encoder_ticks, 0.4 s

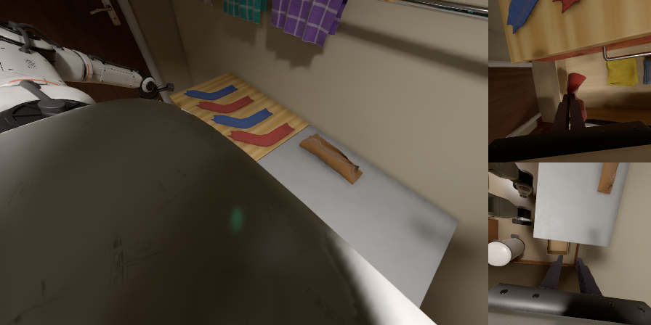R joints 107 59 -89 108 98 -98 -40, 452 -284 1032, 14 0 -99, 99 -1 14, 34. L joints 68 100 -109 71 86 -41 -19, 217 799 756, 5 36 -93, 1 -93 -36, 4. Torso joints 340. Base. Head 50 55. Camera 116 55 1298, 37 44 -82, 77 -64 0
3271,2722,1041,3281,3161,936,1597,34,2825,3184,806,2860,3027,1580,1828,4,340,0,0,2048,2616,2675

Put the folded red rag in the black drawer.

3275,2719,1044,3276,3165,930,1596,34,2843,3191,804,2866,3018,1567,1827,5,330,0,0,2048,2615,2674
